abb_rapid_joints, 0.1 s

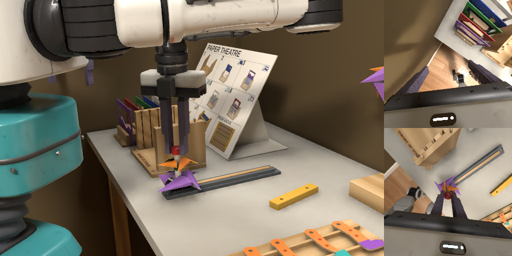R joints 93 56 -99 133 -94 84 -106, 327 -199 109, 0 0 -100, 6 -100 0, 23. L joints 97 42 -88 87 95 -97 45, 515 239 204, 0 0 -100, 0 -100 0, 128. Torso joints 372. Base. Camera -422 -598 416, 86 41 -30, 42 -91 -4
T_ROB_R: MoveAbsJ [92.8,55.6,-99.4,132.8,-93.6,83.6,-106.1], vmax, fine, tool0;
T_ROB_R: g_MoveTo 22.6;
T_ROB_L: MoveAbsJ [96.7,42.5,-87.8,87.2,94.7,-96.9,45.1], vmax, fine, tool0;
T_ROB_L: g_MoveTo 128.0;
Set_torso [371.6];
Set_base [0.0,0.0,0.0];

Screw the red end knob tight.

T_ROB_R: MoveAbsJ [91.7,55.7,-98.4,132.8,-94.1,84.1,-76.6], vmax, fine, tool0;
T_ROB_R: g_MoveTo 18.8;
T_ROB_L: MoveAbsJ [96.6,42.5,-87.9,87.2,94.6,-96.8,45.2], vmax, fine, tool0;
Set_torso [372.6];
